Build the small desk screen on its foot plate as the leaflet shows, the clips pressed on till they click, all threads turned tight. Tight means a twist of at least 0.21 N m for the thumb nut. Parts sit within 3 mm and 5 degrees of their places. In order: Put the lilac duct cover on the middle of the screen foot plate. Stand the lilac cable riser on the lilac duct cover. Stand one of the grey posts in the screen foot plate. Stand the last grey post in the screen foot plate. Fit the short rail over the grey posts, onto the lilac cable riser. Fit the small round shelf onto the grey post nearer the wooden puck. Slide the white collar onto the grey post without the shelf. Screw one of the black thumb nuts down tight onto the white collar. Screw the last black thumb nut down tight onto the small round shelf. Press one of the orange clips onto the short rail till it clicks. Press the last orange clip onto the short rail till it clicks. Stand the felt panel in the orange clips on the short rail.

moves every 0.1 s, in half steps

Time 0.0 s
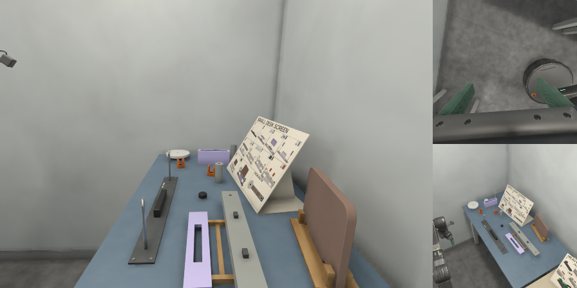C514 R347525395500600500549500413110e322493309

R500498496
R497498486
R492498468
R487496453
R484496443
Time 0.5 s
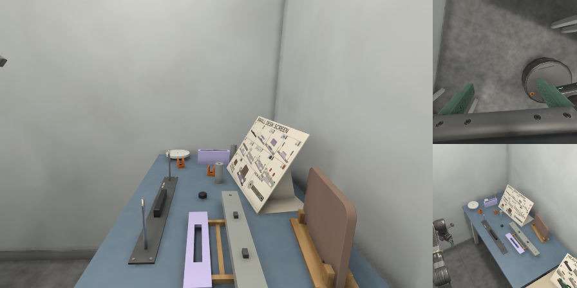C514 R345525388500600500548500413110e321487302

R486498447
R489498456
R493498472
R495498487
hold
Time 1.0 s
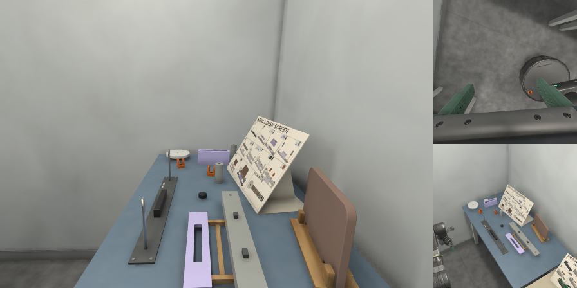C514 R343525380500600500549500413110e319481292

hold
hold
hold
hold
R500496496
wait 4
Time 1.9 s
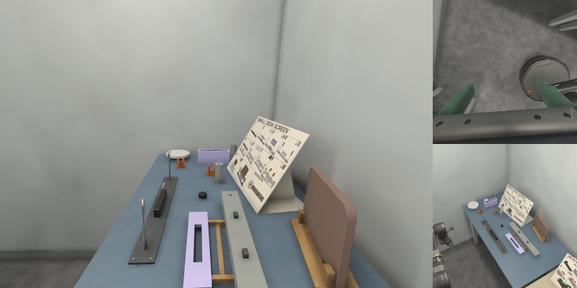C514 R343525380500600500549500413110e319481292

B502503498
B506507496
B511512493
R502500499 B515517490
B519522486
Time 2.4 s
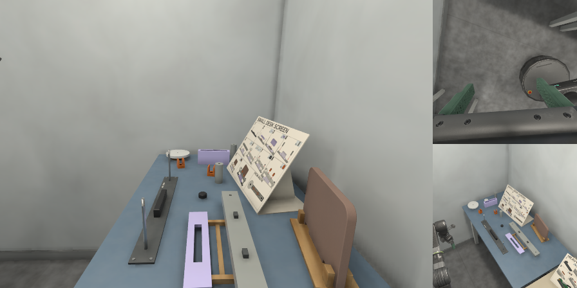C514 R347525386500600500546500411110e320481298

B523526483
B526529481
B530533479
B533537477
B536541474
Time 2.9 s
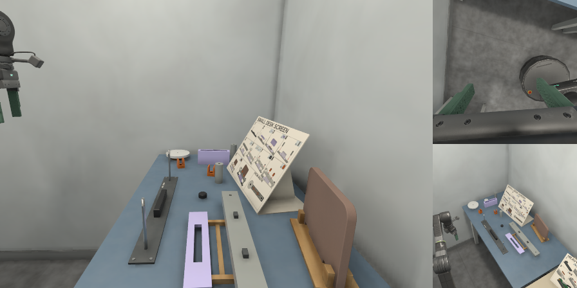C514 R360525406500600500539500408110e327481318

B539543472
B542546471
B545548469
B546551468
B548552467
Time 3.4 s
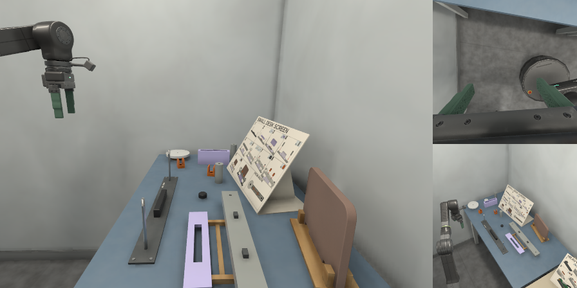C514 R383525433500600500528500404110e339481349

B549553466
B550554465
B550555465
B550555465
B549554465
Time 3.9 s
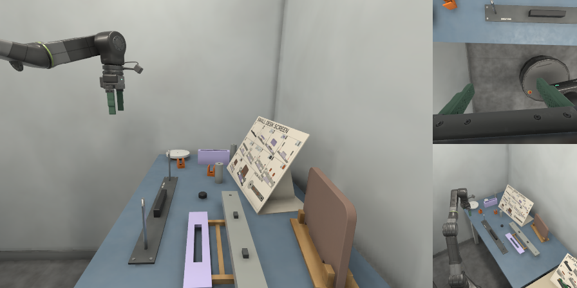C514 R413525460500600500516500401110e358481382

B549553465
B548553466
B547551467
B545549469
B543547470
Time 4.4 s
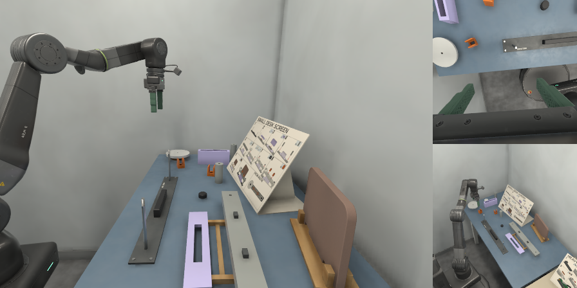C514 R444525482500600500503500400110e380481412

B540544472
B537541473
B534538476
B531535478
B527531481
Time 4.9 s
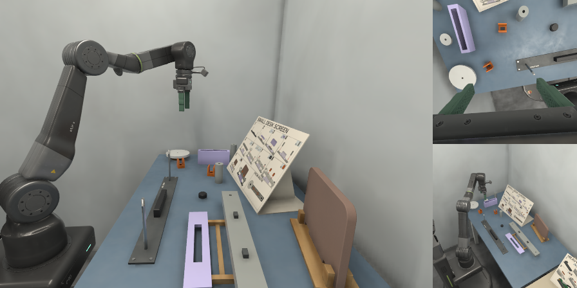C514 R467525495500600500495500400110e400481433

B524527483
B520522486
B516518488
B511514491
B507509494
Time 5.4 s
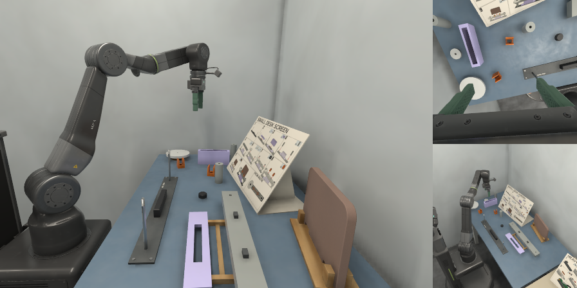C514 R481525502500600500490500401110e411481443

B504504498
hold
hold
hold
hold
hold
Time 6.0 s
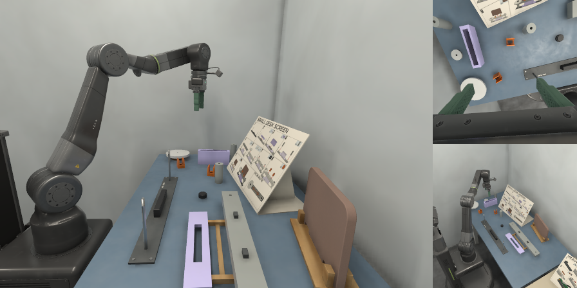C514 R482525502500600500489500401110e412481444

R500510473500508500500
R501524445500516500496
R503534422500522500500
R504540412500526500494
R505544405500528500500
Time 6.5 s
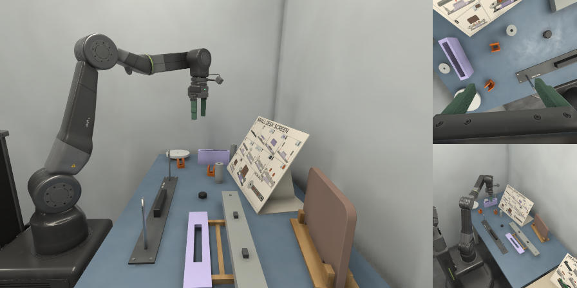C514 R483533485499600500472500404104e408477434

R504544403500528500497
R503542406500528500500
R503542406499528498500
R505544405499528498500
R505544405500528500495
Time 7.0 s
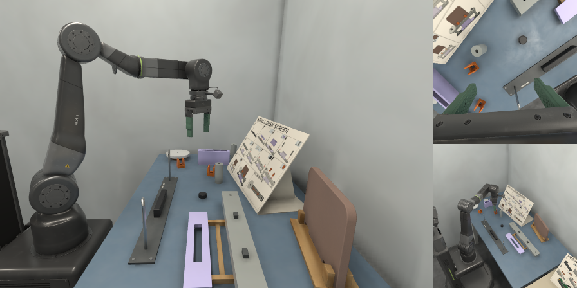C514 R485544463500600500450500413101e402473422

R504544408500528500500
R503544406500528500500
R505544405499528498500
R505544405497528499495
R504544408498528501500
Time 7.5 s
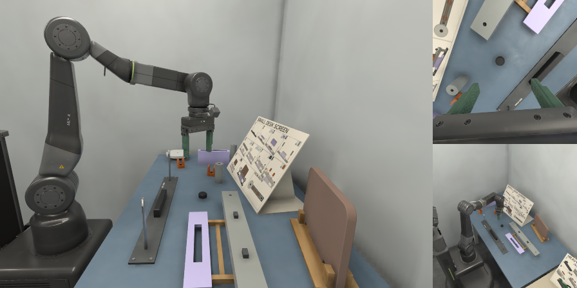C514 R486558435500600500427500431091e400471415

R504544408500528500500
R506544407500528500500
R506544407499528498495
R504546408497528499500
R503544406498528501500
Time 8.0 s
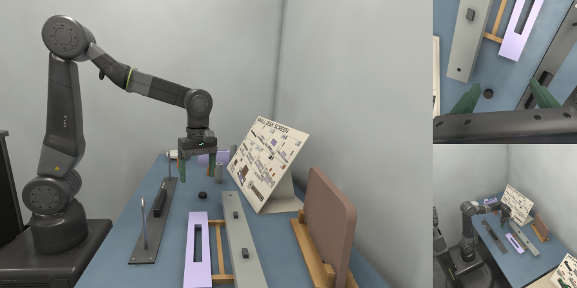C514 R488570410500600500412500453086e404472411

R504544408500528500500
R504544408499528498496
R504546408497528499500
R506544407498528501497
R504544408500526500500
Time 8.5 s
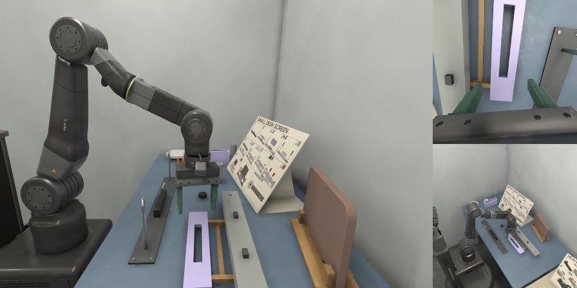C514 R490583385499600501403499477079e413474405

R504542412499526498500
R504534428497522499500
R503524449498516501500
R500512473500508500500
hold
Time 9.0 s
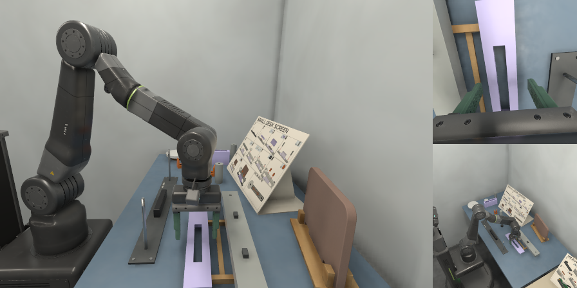C514 R491590371500600501400500492079e421477399

hold
hold
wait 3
R499500503
hold
R499498503
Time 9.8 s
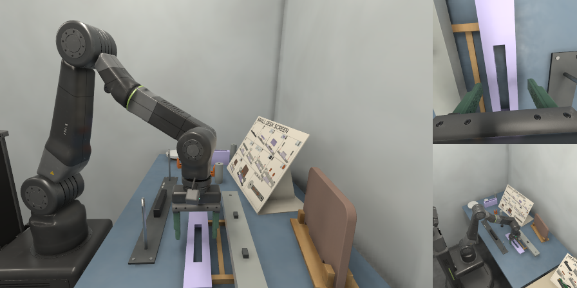C514 R491590371500600500400500492079e421477399

hold
hold
R503510496
R505522493
R503526494
R501522497
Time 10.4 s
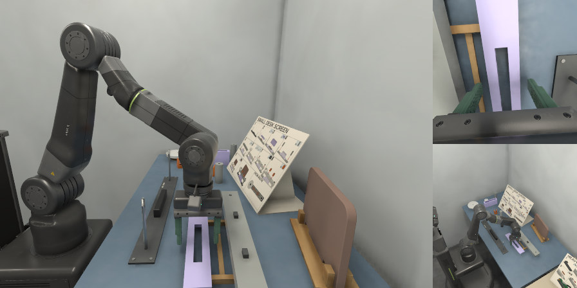C514 R492594370500600500400500492079e424479398

R500512500
hold
hold
R498498501500502500460
R498498501500502500460
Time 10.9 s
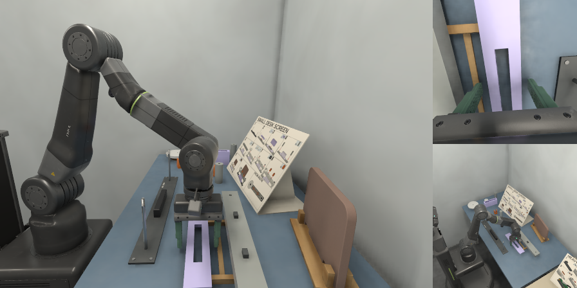C514 R492595370500600500400500492079e425479398

R498498501500500500460
hold
R498498501499500498460
R498500501499500498460
R498500501500500500490
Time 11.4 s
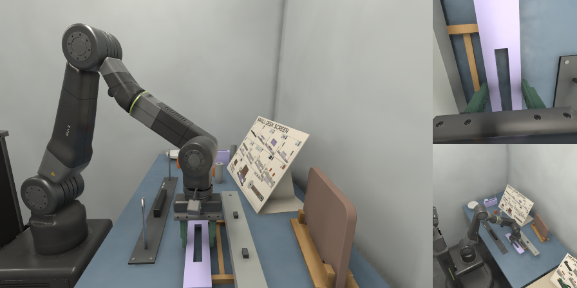C514 R492595370500600500400500492055e425479398

R497500499500500500490
R497500499500500500490
hold
hold
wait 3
R500474500
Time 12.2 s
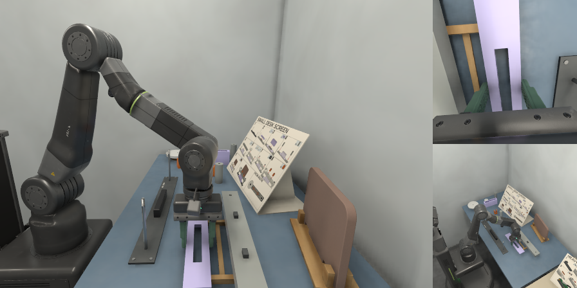C514 R492595370499600501400500492055e425479398

R498448505
R487442527
R476454553
R466472574
R461488585
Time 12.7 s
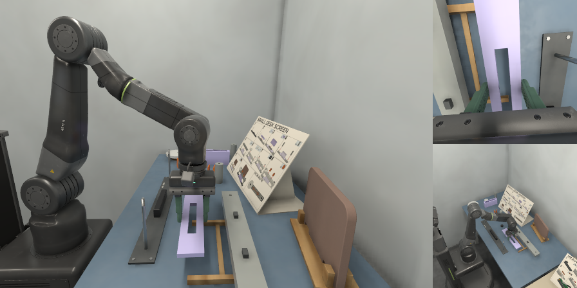C514 R486584382500600500400500492055e414475403

R459498591500500500500
R459498591
R458498589
R457498587
R448498583500502500500
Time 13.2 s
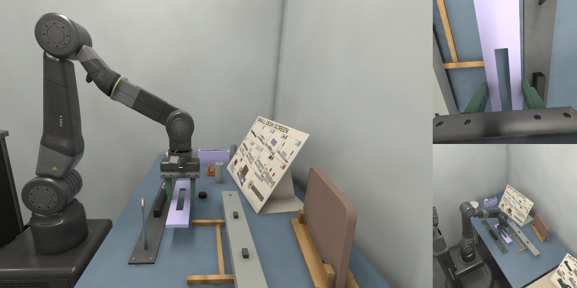C514 R475584406500600499400500493055e401471409

R437498573
R426498556
R423500542503502501500
R440512527
R463522515
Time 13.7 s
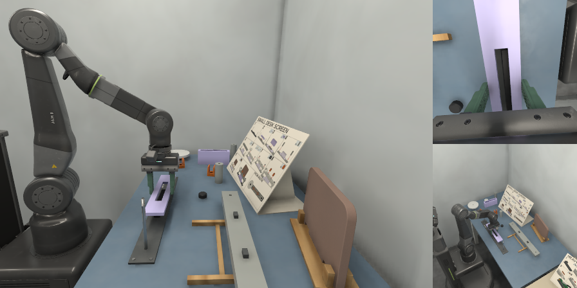C514 R458586418500600500400500494055e387469408

R483518506
hold
hold
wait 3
R501500497
hold
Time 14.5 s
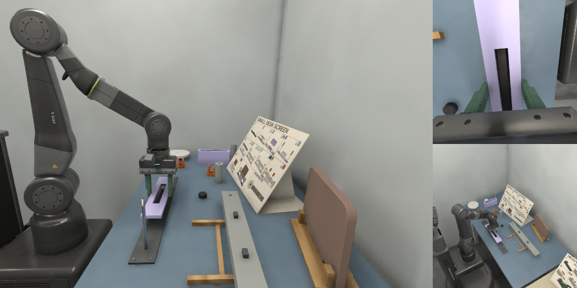C514 R457588418500600500400500494055e387469408

hold
hold
R500510500
R500522500
R500528500
R498530501
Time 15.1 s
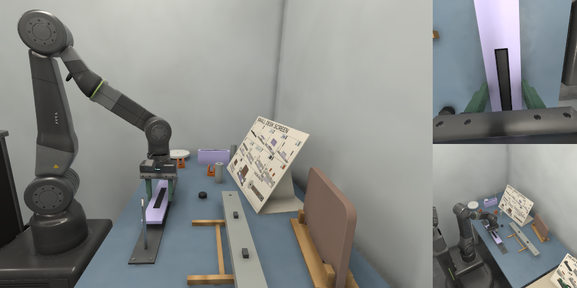C514 R457592418500600500400500494055e390470410

R499534498
R499530498
R499518498
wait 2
R500502500500500500515
hold
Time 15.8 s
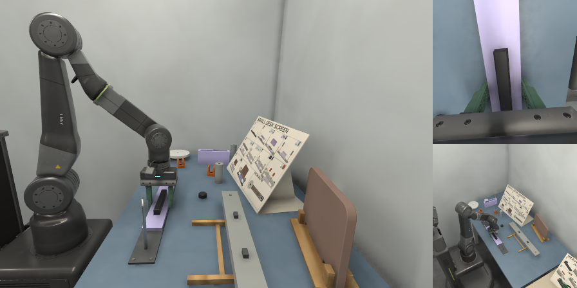C514 R457597418500600500400500494055e395470412

hold
hold
hold
hold
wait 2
R498472501
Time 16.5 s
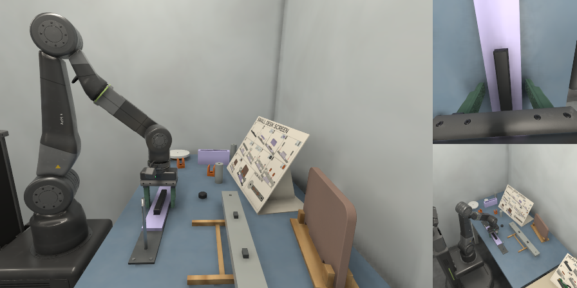C514 R457598418500600500400500494070e395470412

R502444508500496500500
R514438536500486500500
R525450566500474500497
R532458585500468500500
R535462590500466500500
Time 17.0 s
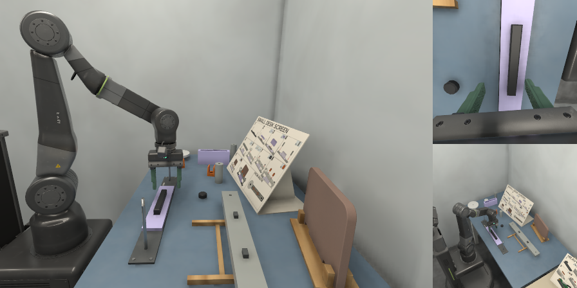C514 R461584431500600499402500478069e390470411

R536462592502464499500
R534464593502464499500
R534464593503464501500
R536464592501464502500
R536464592500464500500
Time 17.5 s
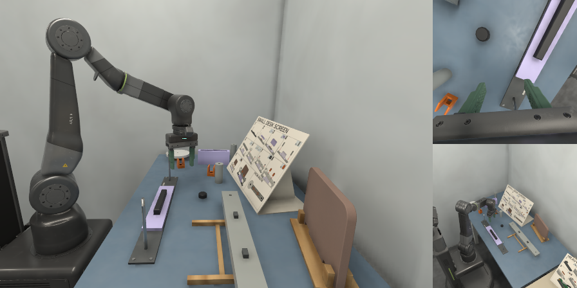C514 R471574456499600500415499447067e398472420

R534468593502464499497
R535474594502464499500
R537480593502464499500
R538486595500464500500
R536490596500462500500
